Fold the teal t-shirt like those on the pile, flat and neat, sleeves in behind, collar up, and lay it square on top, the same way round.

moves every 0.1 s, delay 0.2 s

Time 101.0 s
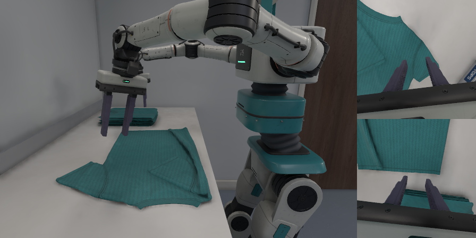C515 R448562551503600500400503501049e519487566 L455552407479598500420483443051e524480355

hold
B509500500
B525500500
B538500500
B541500499
B533500499
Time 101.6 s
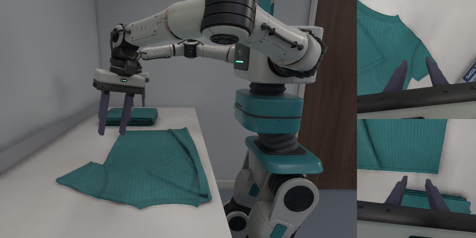C515 R444561551503600500400503501049e514487567 L451552407478598500420482443051e519480355

L502498500 B517500500
hold
hold
R501499500
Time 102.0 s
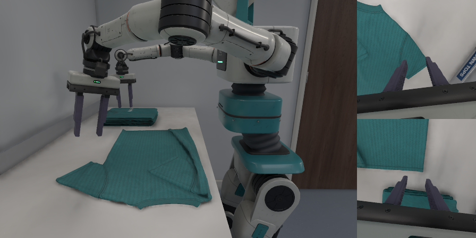C515 R429563551504600500400504501049e500487566 L435553407479598500419483443051e505480356

hold
hold
hold
R500501500 L503502502
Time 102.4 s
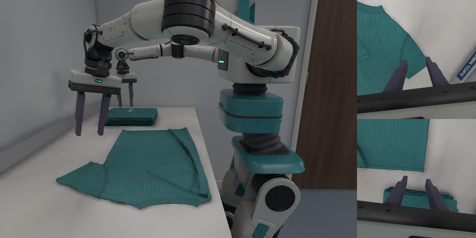C515 R430562551503600500400503501049e501487567 L436552407479598500420483443051e505480356

R500504499 L506505504500499499500
R499507499 L510509505500498498500
R499509499500499500500 L514512507500498498500
R499511498 L518515510501498497500
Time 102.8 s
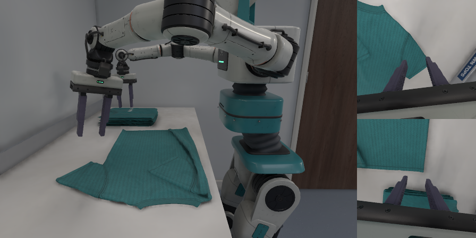C515 R430563551503600500400503501049e501487567 L438553408479598500420483443051e505481355

R499513497500499500500 L521517513501497497497
R499516497500499500500 L524520514501496496500
R498517497500498500500 L527523516501496496500
R498518497 L529524516501496495500e496504504
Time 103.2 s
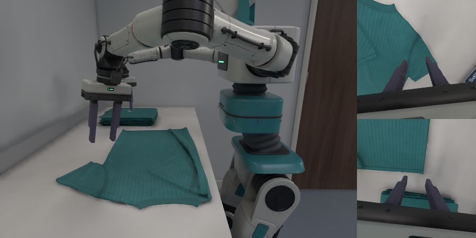C515 R429567550504600500400504500049e500490566 L444559411483598500421486440051e505483355

R498517497 L529523516501496495500
R499518497500499500500 L528522517501496496500
R498517497500498501500 L528523516501496496500
R498517497 L528523516501496495500
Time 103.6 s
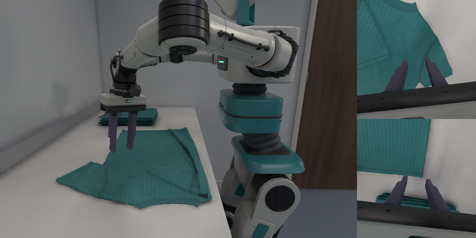C515 R429576549504600500400504498049e498494564 L458570419490599500425492434048e503485357

R498517498500499500500 L528523516501496495500
R499517498500498500500 L526521515501497496500
R499514497 L523518513501497497500
R499511497 L519515511501497497500
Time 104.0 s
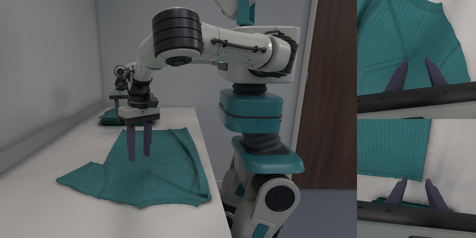C515 R428582547503600500400503496049e497498562 L469579426495600501428497430048e500490360

R499509498 L515512509501498497500e496504506
R499507499500499500500 L510509506500499498500
R499505500 L507505504500499499500
L504503502
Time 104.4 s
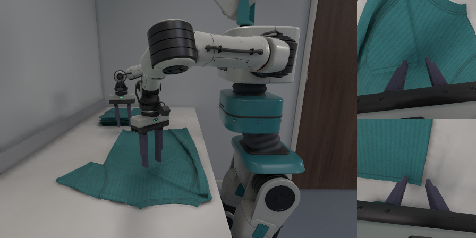C515 R427588546503600500400503494049e496501560 L479587431500600502432502427048e498493362

hold
hold
R500500500
hold
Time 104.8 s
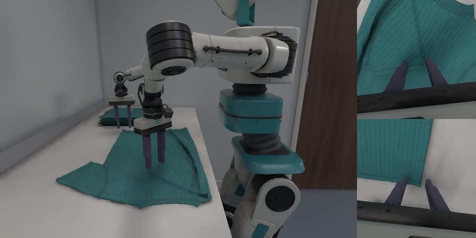C515 R427590546503600500400503493049e496502560 L481589432501600502433502426048e498494363

hold
hold
R500501500
hold
R500500499
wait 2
R500502500 L500501500
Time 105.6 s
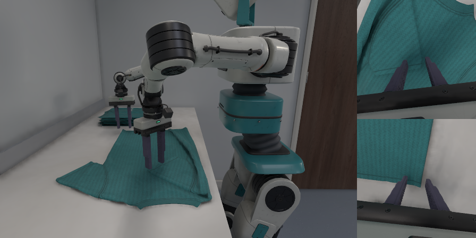C515 R427591546503600500400503493049e496502560 L481589432502600502433502426048e498494363

R500503500 L500503500
R500506500 L500506500
R500508499 L500508500
R501509499 L500509500
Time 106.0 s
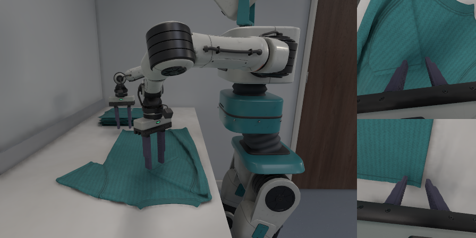C515 R427591546503600500400503493049e496502559 L481590432501600502433502426048e498494363

R501509499 L500509500
R501509500 L500509500
R500508500 L500509500
R500506499 L500506500
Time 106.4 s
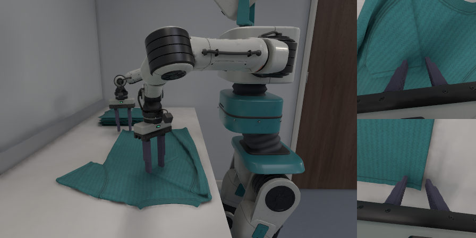C515 R427595545503600500400503493049e495504559 L481593432502600502433502426048e497497364

R500504499 L500503500
L500502500
hold
R500502500
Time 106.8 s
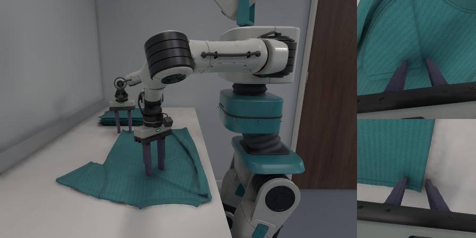C515 R427597545503600500400503493050e495506558 L481596432502600502433503426048e497498365

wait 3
R501502500500500500495 L500501500500500500495
hold
R502502500500500500491 L501501501500500500490
R503502500 L502501502
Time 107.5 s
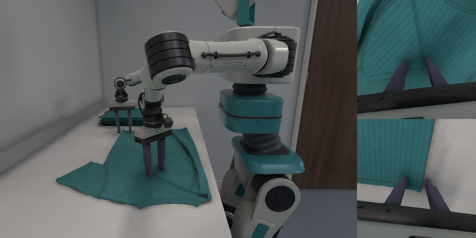C515 R427597545503600500400503493049e495506558 L481597432501600502433502426048e497499365

R503502500500500500494 L502501502500500500495
R504502501 L502500502
R504503501500500500495 L502500502500500500496
R504502501 L502501503
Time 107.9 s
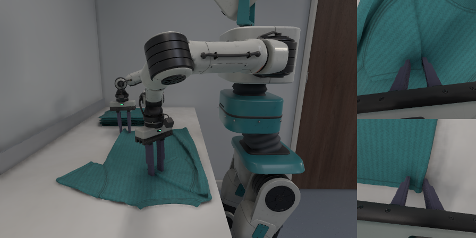C515 R428597545504600500400504493034e496505559 L482597433501600502433502426033e497499365

R503502501500500500496 L502501503500500500495
R503502501
R504502501500500500495 L501500502500500499495
R504502501 L502500502
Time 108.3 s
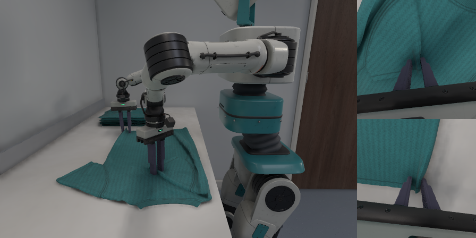C515 R430597545503600500400503493025e497505561 L483597434501600502433502426024e496499365

R503503501500500500495 L502501502500500500495
R503502501 L502501502
R503502501500500500495 L502501502500500500496
R504502501 L502500503
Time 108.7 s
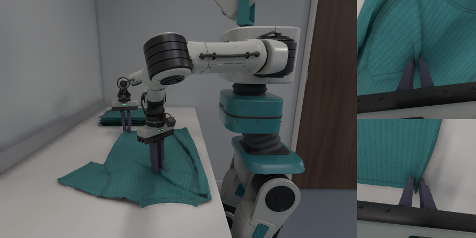C515 R431597545503600500400503493015e497504562 L483597435502600502433503426014e496499366

R504503501500500500497 L502500502500500500497
R504502501 L501501502
R504502501 L501501502
hold
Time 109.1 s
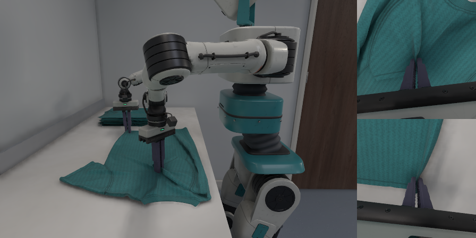C515 R432597545503600500400503493006e498504564 L484597436502600502433503426006e496499367

hold
L500500500500500500495
hold
hold
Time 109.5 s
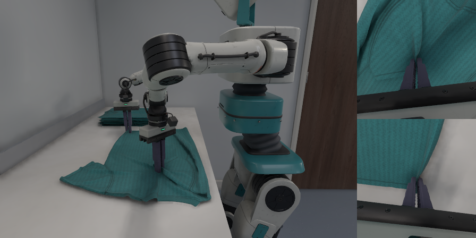C515 R433597545503600500400503493006e499503565 L485597436502600502433503426006e496499367

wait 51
L500499500499500501500
L500497500498500502500
L500494499498499501500
L500491499
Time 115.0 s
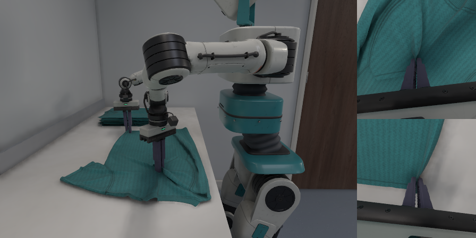C515 R433597545503600500400503493006e499503565 L485596436500600501433501426004e496499367

L500490498500498500500
L499490497500497500500e502490496
L496491494500496500500e503492495
L494493492500495500500e504494493
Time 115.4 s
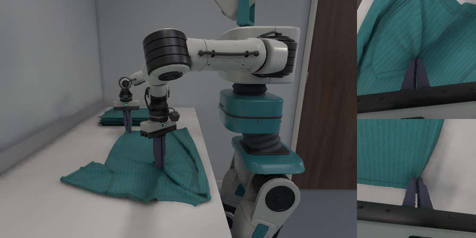C515 R433597545503600500400503493006e499503565 L485592435500600500435500424004e496497367

L491495490500494500500e504496494
L488497489499493500500e504499493
L489499489499493500500e504500493
L490502490500494500500
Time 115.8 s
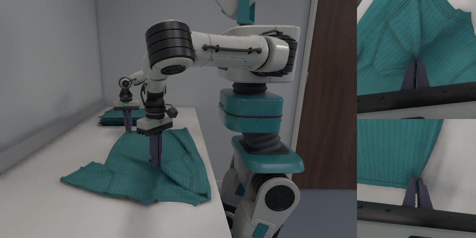C515 R433597545503600500400503493006e499503564 L481589432500600500441500419004e497494364

L491505491500494500500
L492506492500494500500
L494506493500495500500
L495506494500497500500
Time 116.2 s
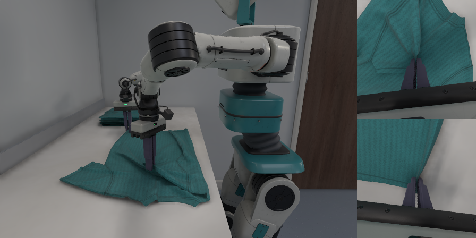C515 R433597545503600500400503493006e499503565 L477591427500600500450500414004e499495361

L496505496500498501500
L498504498499498501500
L499502499
hold
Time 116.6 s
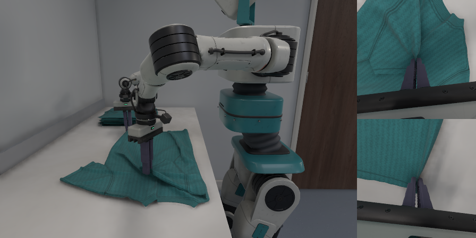C515 R433597545503600500400503493006e499503565 L475593425499600500454500411004e500496360

hold
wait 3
L499500498501500499512
L498500497501500499518
L498499497500500500500
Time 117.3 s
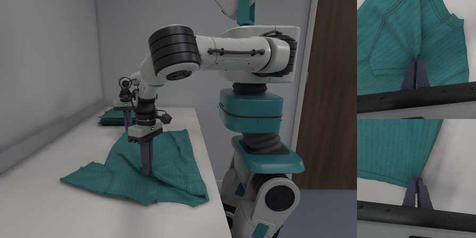C515 R433597545503600500400503493006e499503565 L475593425500600500454500411004e499496360

L498499497
L498499497
L498498497
L499494497
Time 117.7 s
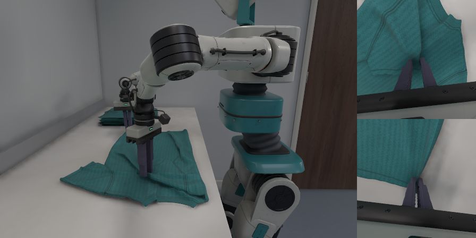C515 R433597545503600500400503493006e499503564 L474593423500600500454500411022e500496359

L499489498500500501507
L497483498500500502500
L495477497500500502505
L491474495500500503500
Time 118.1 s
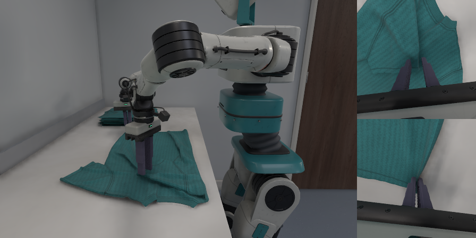C515 R433597545503600500400503493006e499503565 L474589422499600500454500411029e501495358

L486472494500500504505e506484495
L479472494500500504500
L473473493499500504504
L468476493499500505500
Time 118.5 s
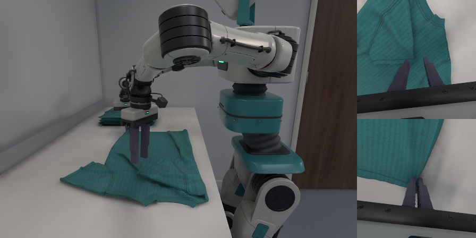C515 R433597545503600500400503493006e499503565 L470579420494600501454498411039e504489355

L465479493500500505500
L463485493500500505500
L463491494500500506505e496496506
L465497494500500506500
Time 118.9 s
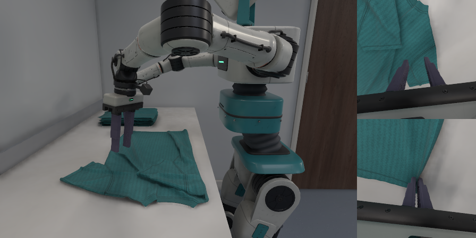C515 R433597545503600500400503493006e499503565 L454567417486599500455494411043e505485355

L465500494500500506500
L464503495500500506500
L464504495500500506500
L468505495500499506500
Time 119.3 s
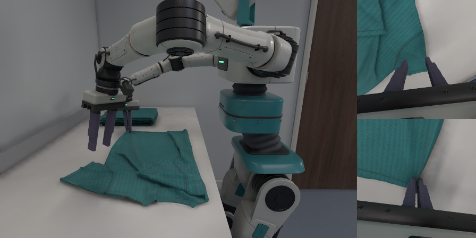C515 R433597545503600500400503493006e499503565 L438566414478598501455490411048e502485358

L473507496500500505503e494504508
L480506498500500504500
L487505499500500503500
L493502499
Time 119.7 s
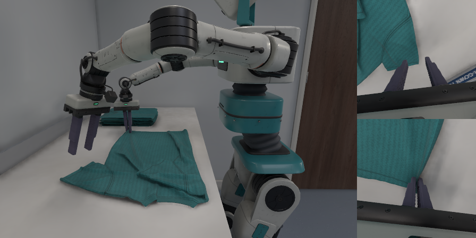C515 R433597545503600500400503493006e499503565 L426568412472596501456488411048e499488362

hold
hold
hold
hold
hold
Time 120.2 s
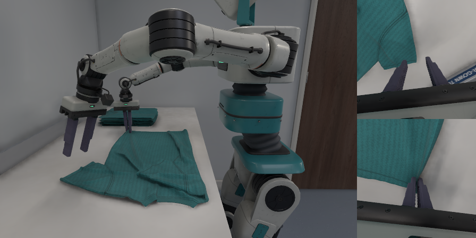C515 R433597545503600500400503493006e499503565 L422569412469595501456486411051e498489363

L498504501
L496508503501500499500
L494514505502500498500
L492518506503501498500
L490522507504501498500
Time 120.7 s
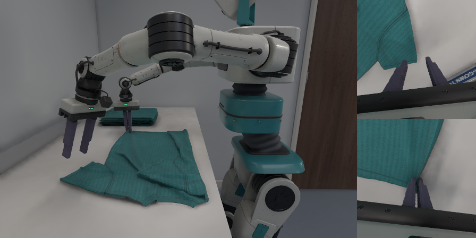C515 R433597545503600500400503493006e499503565 L421571413470595502456488411051e498490364

L489524507505501498500
L488525508505501497500
L488524508504501497500
L490522507504500498500
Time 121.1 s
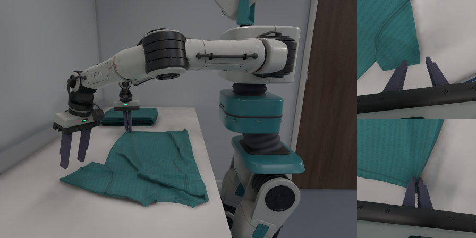C515 R433597545503600500400503493006e499503565 L417581416474596508454495411051e495497368

L491519506503500499500
L493514504502501499500
L495510503502500499500
L497508501
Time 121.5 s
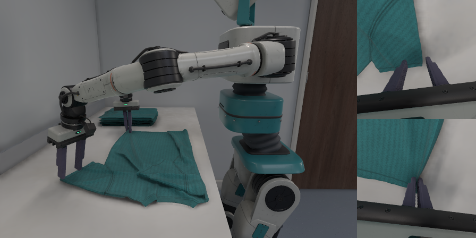C515 R433597545503600500400503493006e499503565 L412590419478597514454502411051e492505376

L499507501e499501503
L499506500e498500503
L500507500
L500508500
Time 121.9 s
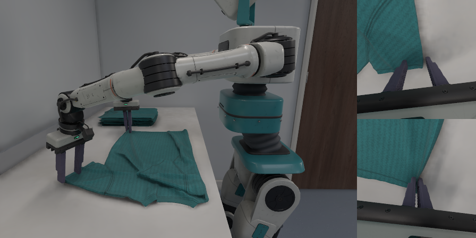C515 R433597545503600500400503493006e499503565 L411594419479597515454504411051e491508379

L500507500
hold
hold
L500502501500501500493
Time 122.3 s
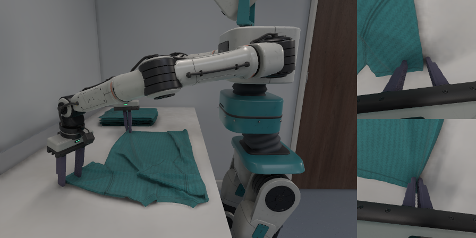C515 R433597545503600500400503493006e499503565 L411597419478596515454503411051e491509379

L501502502500501500487
L502501503
L501502502499499500492
L501502502
